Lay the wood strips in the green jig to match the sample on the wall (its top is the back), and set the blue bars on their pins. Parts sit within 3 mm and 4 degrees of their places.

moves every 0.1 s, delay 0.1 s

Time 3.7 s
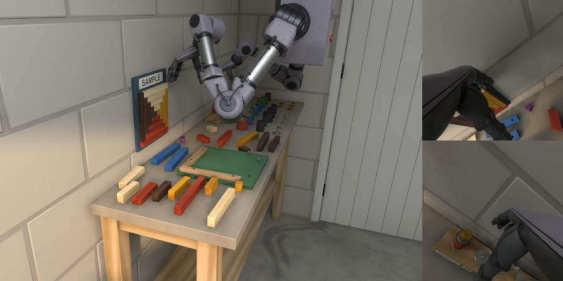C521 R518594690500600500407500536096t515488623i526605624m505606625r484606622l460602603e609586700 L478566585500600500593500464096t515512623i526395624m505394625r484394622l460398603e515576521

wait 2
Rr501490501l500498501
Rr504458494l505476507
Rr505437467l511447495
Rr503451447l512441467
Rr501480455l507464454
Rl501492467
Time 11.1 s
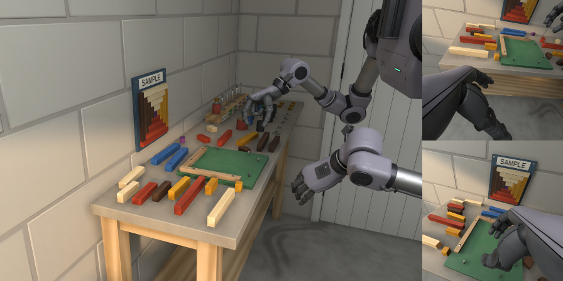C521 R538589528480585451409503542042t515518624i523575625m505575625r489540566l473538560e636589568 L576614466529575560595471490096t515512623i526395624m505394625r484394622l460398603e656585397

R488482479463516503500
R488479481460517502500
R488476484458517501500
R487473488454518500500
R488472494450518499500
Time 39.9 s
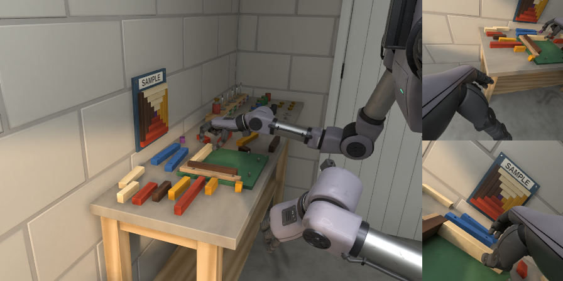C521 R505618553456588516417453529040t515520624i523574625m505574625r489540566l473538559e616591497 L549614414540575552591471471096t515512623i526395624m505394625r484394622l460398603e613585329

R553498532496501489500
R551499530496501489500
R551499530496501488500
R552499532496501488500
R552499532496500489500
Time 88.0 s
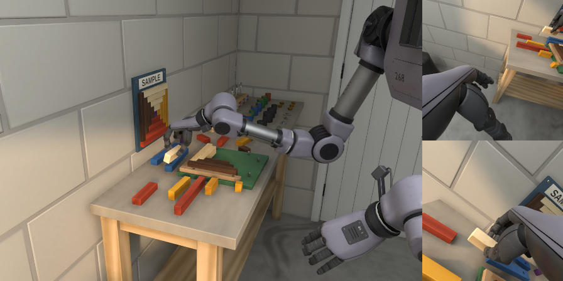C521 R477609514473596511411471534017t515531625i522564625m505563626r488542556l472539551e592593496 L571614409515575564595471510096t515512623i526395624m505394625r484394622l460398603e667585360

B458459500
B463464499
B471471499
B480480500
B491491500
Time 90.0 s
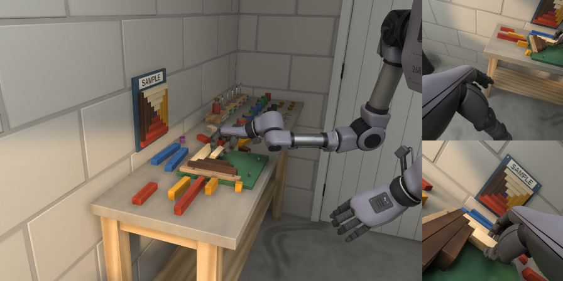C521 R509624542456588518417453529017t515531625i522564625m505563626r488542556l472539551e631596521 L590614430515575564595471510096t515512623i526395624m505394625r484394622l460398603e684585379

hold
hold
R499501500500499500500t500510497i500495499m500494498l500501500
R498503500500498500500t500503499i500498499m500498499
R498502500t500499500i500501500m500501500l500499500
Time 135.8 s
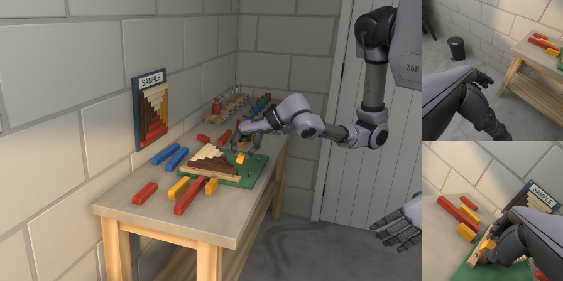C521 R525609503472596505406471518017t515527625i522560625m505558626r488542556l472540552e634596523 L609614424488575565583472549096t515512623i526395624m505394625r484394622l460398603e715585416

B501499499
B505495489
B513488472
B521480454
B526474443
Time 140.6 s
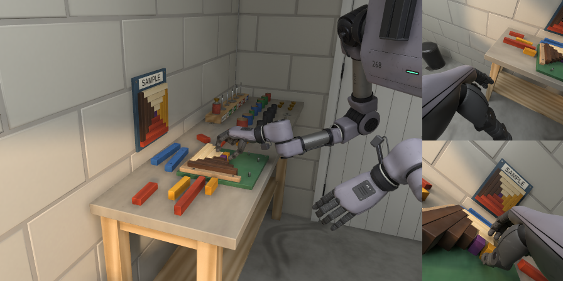C521 R515624544449584520421445528037t515520625i523571625m505571625r489540566l473537559e637591547 L582614442502575566591471530096t515512623i526395624m505394625r484394622l460398603e684585411

hold
Rt501504500
R500499500t501501500i500503500m500503500
R503498499t501497500i501507500m500507500
R505495498500500499500t501496500
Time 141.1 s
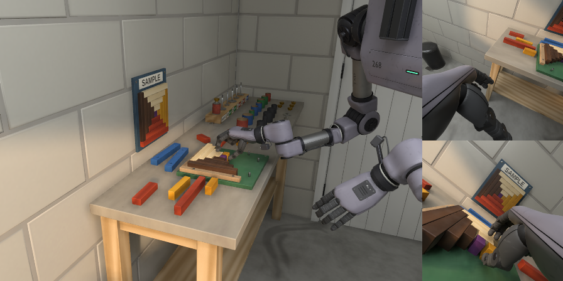C521 R515624544449584520421445528039t515520624i523573625m505573625r489540566l473537559e637591547 L582614443502575566591471530096t515512623i526395624m505394625r484394622l460398603e684585411

R504486500499499497500
R499477504498497495500
R494475512497493489500t500499500
R490477516495489482500
R487483518495486479500
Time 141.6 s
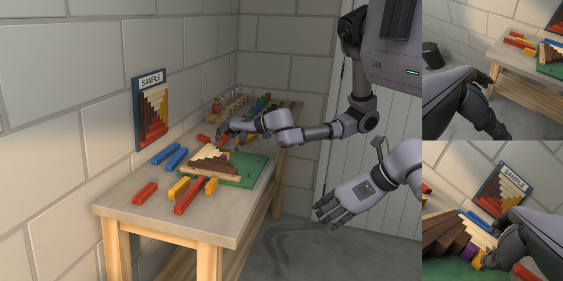C521 R515616546458590514414456525048t515516624i523578625m505578625r489540566l473537559e633589557 L582614442502575566591472529096t515512623i526395624m505394625r484394622l460398603e684585411

R486490520496484477500
R486496524498482477500
R484498526499480477500
R482499529500478478500
R480499532501476481500
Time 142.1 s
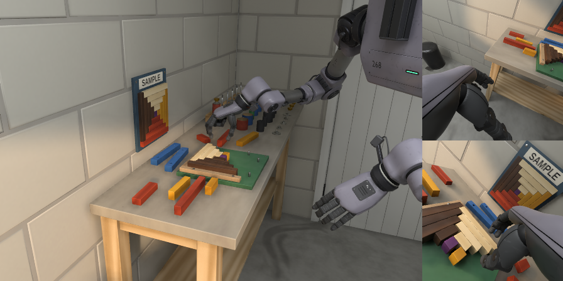C521 R509613557494600502400494496048t515516624i523578625m505578625r489540566l473537559e606558598 L582614443502575566591471529096t515512623i526395624m505394625r484394622l460398603e684585411

R480499535502474485500
R480499536502473489500
R480500536502472492500
R479500537502470495500
R482501533501472497500
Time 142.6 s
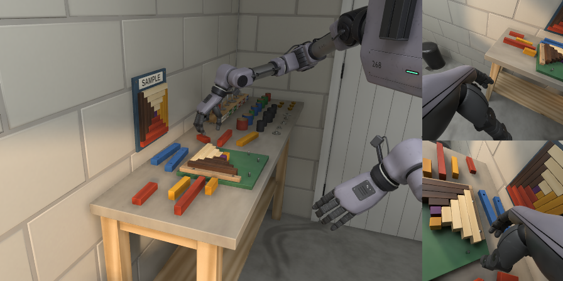C521 R499612576514599509415517450048t515516624i523578625m505578625r489540566l473537559e590549600 L582614443502575566591472530096t515512623i526395624m505394625r484394622l460398603e684585411

R486502526500477499500
R491506518500484500500
R495511510501491500500
R498511504501496500500
R500506501
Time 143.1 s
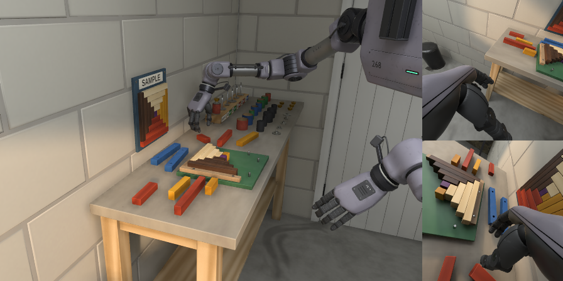C521 R494615587512598513434518427048t515516624i523578625m505578625r489540566l473537559e582556593 L582614443502575566591472530096t515512623i526395624m505394625r484394622l460398603e684585411

R500501501
hold
hold
B504501496
B516504483
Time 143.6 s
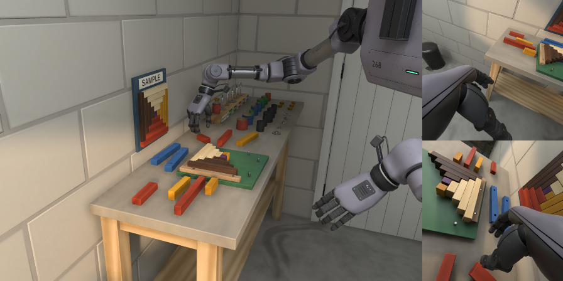C521 R494616587512598514434518427048t515516624i523578625m505578625r489540566l473537559e582556593 L582614443502575566591471529096t515512623i526395624m505394625r484394622l460398603e683585411

B532506466
B546508452
B551509447
B547508451
B535506464
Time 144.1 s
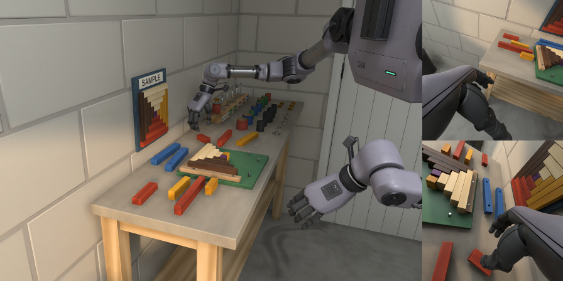C521 R493616598513598512425518437048t515516624i523578625m505578625r489540566l473537559e581556592 L560614442511575565595472516096t515512623i526395624m505394625r484394622l460398603e653585396

B517503481
hold
hold
hold
hold
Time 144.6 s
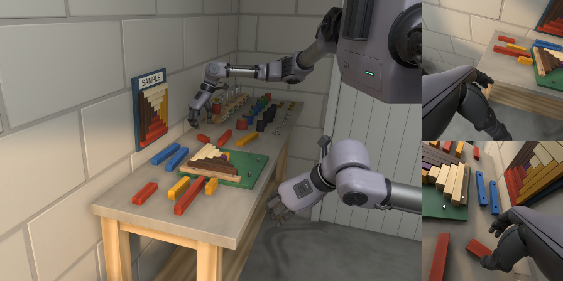C521 R494616602514598511422518441048t515516624i523578625m505578625r489540566l473537559e581556591 L553615443515575564595471512096t515512623i526395624m505394625r484394622l460398603e647585394

hold
R502506503
R504513505500501500500
R504519504
R501519502
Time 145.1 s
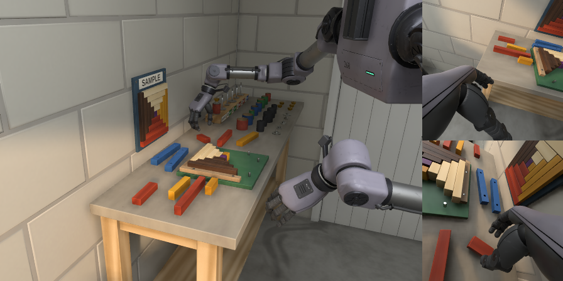C521 R495621603514598511421518441048t515516624i523578625m505578625r489540566l473537559e581558590 L553614444515575564595471512096t515512623i526395624m505394625r484394622l460398603e647585394

R500512500
hold
hold
R500500500
R499502500t500502500i500499500m500499500
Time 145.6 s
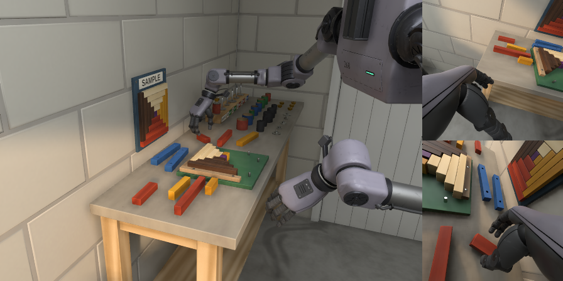C521 R495624603514598511421518441048t515516624i523578625m505578625r489540566l473537559e581560589 L553614443515575564595472512096t515512623i526395624m505394625r484394622l460398603e647585394

R499507500t500505500i500495500m500495500
R500513501
R501518500t500504500i500495500m500495500
R500518500t500504500i500496500m500495500
R499511500t500504500i500496500m500495500
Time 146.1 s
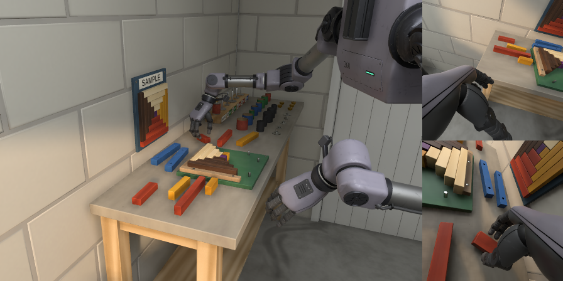C521 R495630604515598511421518441035t515521624i523572625m505571625r489540566l473537559e579564585 L553614443515575564595472512096t515512623i526395624m505394625r484394622l460398603e647585394

Rt500504500i500496500m500495500
R500500500t500504500i500496500m500495500
Rt500504500i500496500m500495500
Rt500499500i500496500m500501500
Rt500505499i500499500m500498499
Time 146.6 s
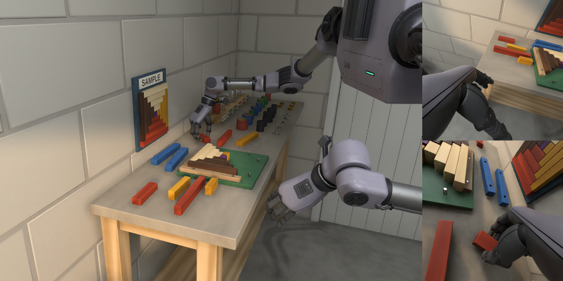C521 R494631604514598511421518441029t515524625i522567625m505567626r489540566l473537559e578565585 L553614443515575564595472512096t515512623i526395624m505394625r484394622l460398603e647585394

Rt501511497i500498499m500496498r500500498l500501498
Rt501515497i500496499m500494498r500500497l500500497
Ri500495499m500494498r500500497
Ri499494498m500493497r500500497l500500498
R500499500m500493498r500500497l500500498
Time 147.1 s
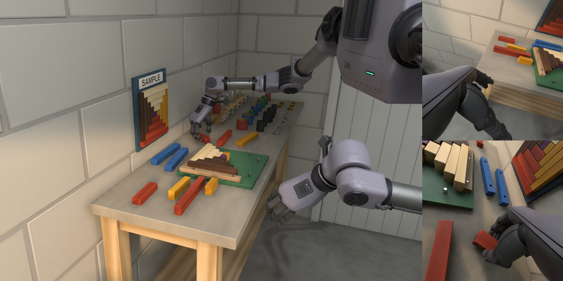C521 R494631604514598511421518441026t515526624i522567625m505567625r489540562l473538556e578564585 L553614443515575564595472512096t515512623i526395624m505394625r484394622l460398603e647585394

R500490501500501500500r500500497l500500498
R499480502499504501500
R498475504498513503500r500501497l500501498
R497476504497521505500
R498481504497525507500
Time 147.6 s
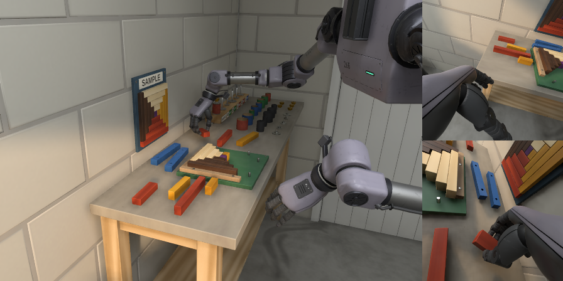C521 R494622605512599507412514455026t515526624i522567625m505567625r488541557l473538553e584557591 L553614443515575565595471512096t515512623i526395624m505394625r484394622l460398603e647585393

R498485503497526509500r500501499l500501498
R500490501497526510500
R501493499498525510500
R503496496499524511500r500501499l500501499
R505498493499523513500
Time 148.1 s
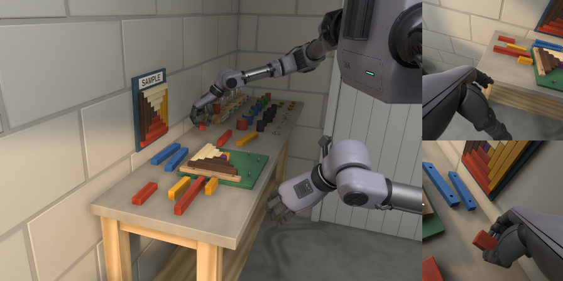C521 R493617605497600502400497498026t515526624i522567625m505567625r488542556l472540551e597545599 L553614443515575565595471512096t515512623i526395624m505394625r484394622l460398603e647585393

R509500489500520514500
R511501486501516513500
R513501483502514513500
R517500479503512514500
R521501475503509515500
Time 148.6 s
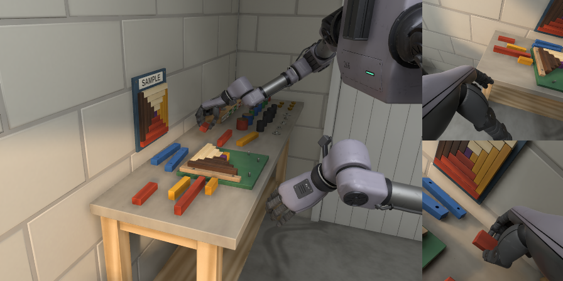C521 R498617597475597508407474525026t515526624i522567625m505567625r488543556l472540550e608546598 L553614443515575564595471512096t515512623i526395624m505394625r484394622l460398603e647585394

R525501472504507515500
R530501465504506516500
R534500460505504516500
R531501463504502513500
R524500473503501510500
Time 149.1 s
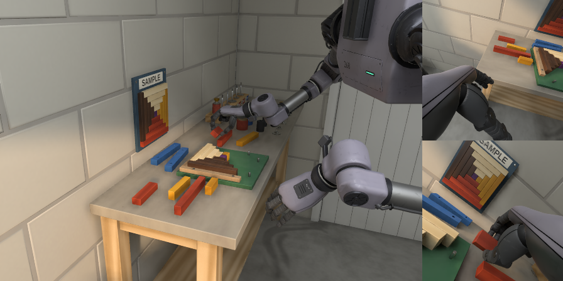C521 R513616579452586518419449529026t515526624i522567625m505567625r488543556l472540550e626556587 L553614443515575564595471512096t515512623i526395624m505394625r484394622l460398603e647585394

R515500482502500507500
R511500488502500504500
R505500494
hold
hold
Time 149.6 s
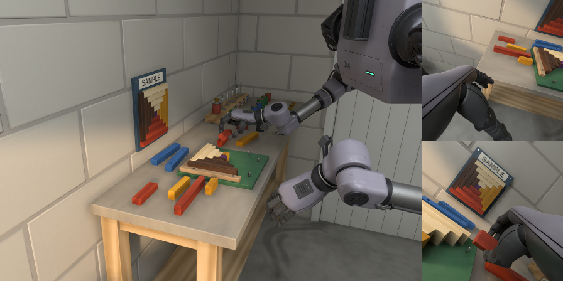C521 R517616573446582520423443528026t515526624i522567625m505567625r488543556l472540550e632560582 L553614443515575564595472512096t515512623i526395624m505394625r484394622l460398603e647585394

hold
hold
B499504500
B498515500
B497530499
B496544499
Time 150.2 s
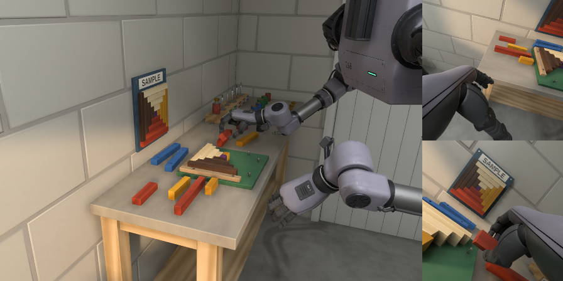C521 R518616568447582520423443528026t515526624i522567625m505567625r488543556l472540550e633559576 L554615438515575565595472511096t515512623i526395624m505394625r484394622l460398603e648585388

B495554498
B495560498
B495559498
R500500500500500501500 B496550499
B497539499
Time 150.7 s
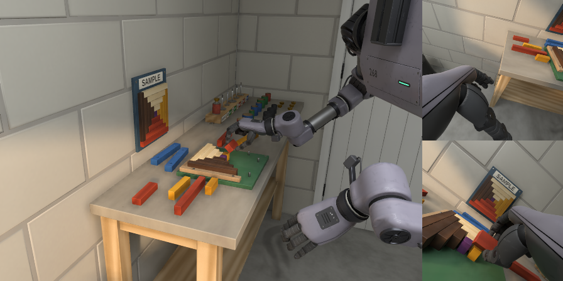C521 R523616540446582520423443529026t515526624i522567625m505567625r488543556l472540550e638559548 L558614410515575564595472511096t515512623i526395624m505394625r484394622l460398603e651585360

B498524499
hold
hold
hold
hold
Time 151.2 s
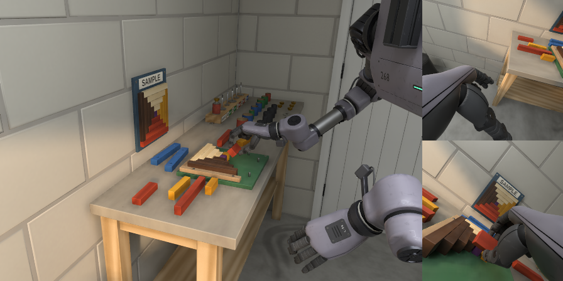C521 R524616535446582521424442529026t515526624i522567625m505567625r488543556l472540550e639559542 L559614405515575564595472511096t515512623i526395624m505394625r484394622l460398603e652585354

hold
hold
R500508499501500500500
R500516498
R500521498
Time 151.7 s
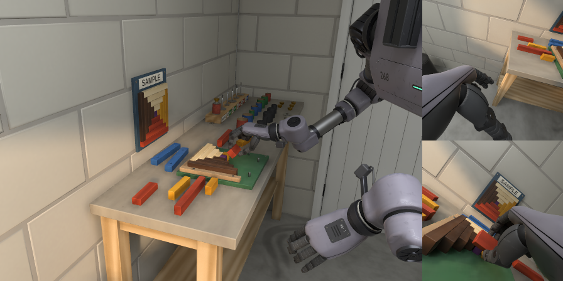C521 R524619534446581521424442528026t515526624i522567625m505567625r488543556l472540550e640563539 L559614404515575564595472511096t515512623i526395624m505394625r484394622l460398603e652585354

R500521500
R500514500
hold
hold
hold
hold
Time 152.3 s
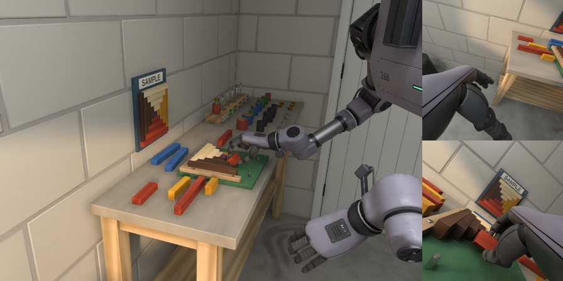C521 R524625534446581521423442528026t515526624i522567625m505567625r488543556l472540550e640567535 L559614404515575564595472511096t515512623i526395624m505394625r484394622l460398603e652585354

hold
R500500501
R500500502
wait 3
R499502498501500500500t501506499i500497500m500496499
R497505497502500500500t499500500i500499500m500499500
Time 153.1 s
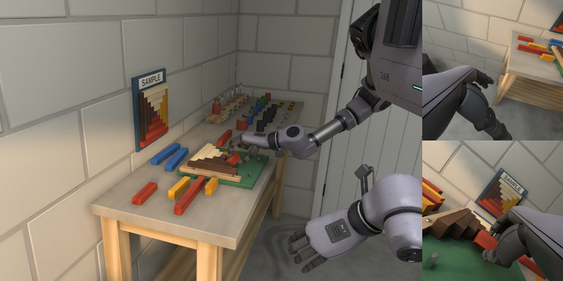C521 R524625534446581521423442528026t515526624i522567625m505567625r488543556l472540550e640567535 L559614404515575564595472511096t515512623i526395624m505394625r484394622l460398603e652585354

R498505497502500500500t500499500i500501500m500501500
hold
Rt501499500i500501500m500501500
R501500500t500498500i500501500
R503499499t500496500i500502499m500501499
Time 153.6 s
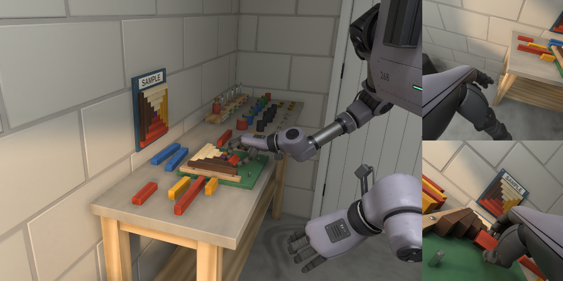C521 R524626534446581523423442527029t515526624i523570625m505569626r488543556l472540550e640569533 L559614404515575564595472511096t515512623i526395624m505394625r484394622l460398603e652585354

R505498498m500501499
R509498497t500496500i500501500
R511498496499499500500t500498500i500499500
R512497496t500500501m500501500r500499502l500499502
R510496496498499500500t500501500i500499500r500499503l500499503
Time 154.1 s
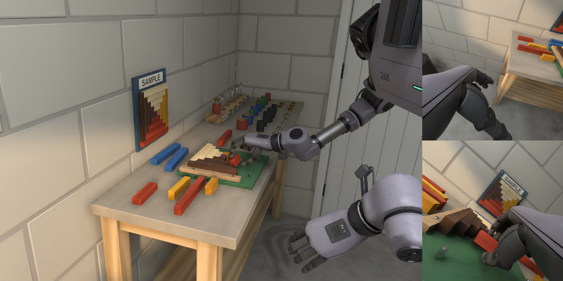C521 R528626532446581522423442527035t515521624i523571625m505570625r488543556l472540550e643565535 L559614404515575564595471511096t515512623i526395624m505394625r484394622l460398603e652585354

R507497497498500499500i500500501r500499505l500498505
R502499499497501498500r500499505l500498505
R493499502r500499505l500499505
R485499505r500499505
R481500507l500500502
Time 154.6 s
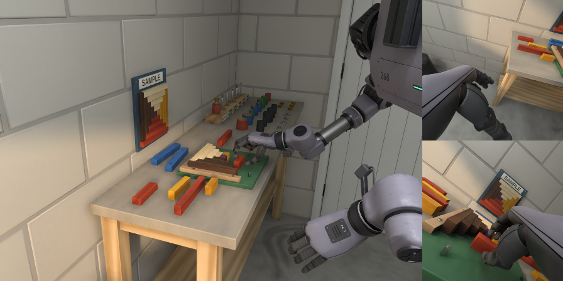C521 R528624532447583519422444529034t515522624i523570625m505571625r489541563l473538558e642565536 L559614404515575564595472511096t515512623i526395624m505394625r484394622l460398603e652585354

R481500507
R482500506
R483500506
R487500505
R492500503
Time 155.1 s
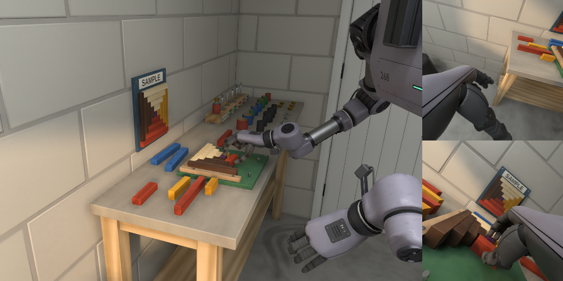C521 R519625535447583519422444529034t515522624i523570625m505571625r489540566l473537559e636570535 L559614404515575564595472511096t515512623i526395624m505394625r484394622l460398603e652585354

R496500501t500501500
hold
hold
Rt500503500
R500499500t500501500i500498500m500499500
R503498499t500504500
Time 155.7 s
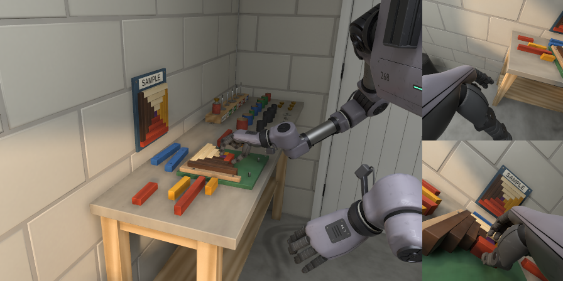C521 R518624536448583519422444529035t515520625i523570625m505571625r489540566l473537559e636570535 L559614404515575564595471511096t515512623i526395624m505394625r484394622l460398603e652585354

R505495497500500500500t501508499i500496499m500497499r500500499l500500499
R503486495500500498500r500500497l500500498
R498478492499500496500t501508498i500497499m500496499l500500497
R493479485497500492500t500498501i500502501m500500501r500500502l500500501
R491487479496500489500t499496501r500500503
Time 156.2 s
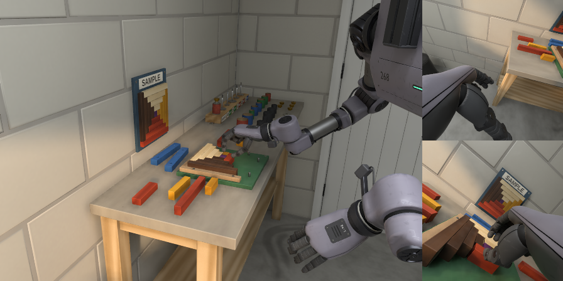C521 R518617532453586518419449530023t516529623i522566625m505567624r489540564l473537557e637569535 L559614405515575564595472511096t515512623i526395624m505394625r484394622l460398603e652585354

R493494482497500491500
R497498492i500501500l500500501
R500500500
hold
hold
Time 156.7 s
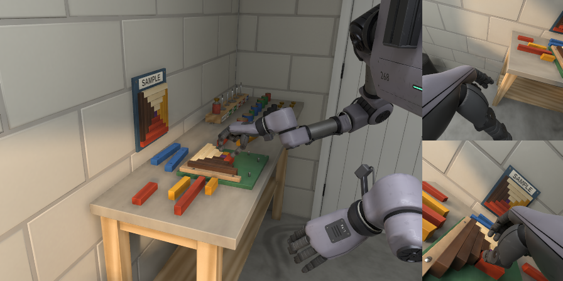C521 R516616528460590515415457531029t515525624i522569625m505568625r489540566l473537559e636575528 L559614404515575564595472511096t515512623i526395624m505394625r484394622l460398603e652585354

B504509500
B510523500
B516536500
B517538500
B514532500
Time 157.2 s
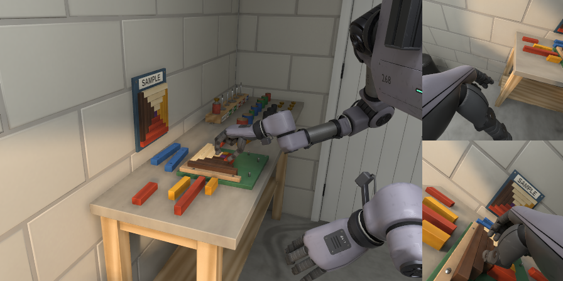C521 R512616515460590515415457531029t515525624i522569625m505568625r489540566l473537559e632575516 L554614392515575564595472511096t515512623i526395624m505394625r484394622l460398603e648585342

B507518500
hold
hold
hold
hold
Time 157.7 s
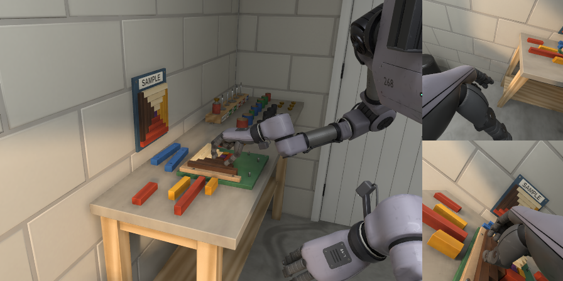C521 R510616511460590515416457531029t515525624i522569625m505568625r489540566l473537559e630575511 L553614388515575564595472511096t515512623i526395624m505394625r484394622l460398603e646585337

hold
R496500493498500496500
R491501484497500491500
R485502471494500484500
R483505465493500480500
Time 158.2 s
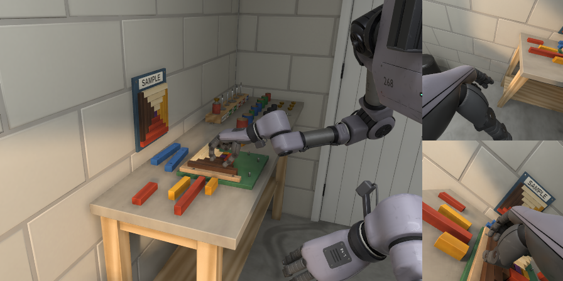C521 R507617505470595511411468534029t515525624i522569625m505568625r489540566l473537559e624584501 L553615388515575564595472511096t515512623i526395624m505394625r484394622l460398603e646585337

R484509466493499482500
R489513475495499487500
R495514487498499492500
R497512494
R499507499500500499500
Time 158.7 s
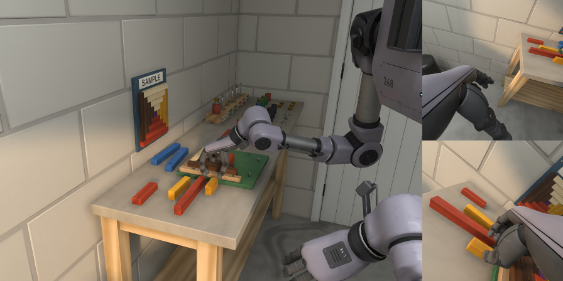C521 R503623494490599504406489534029t515525624i522569625m505568625r489540566l473537559e610594483 L553614388515575564595472511096t515512623i526395624m505394625r484394622l460398603e646585337

R500503500
hold
hold
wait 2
R500505501
R500511501
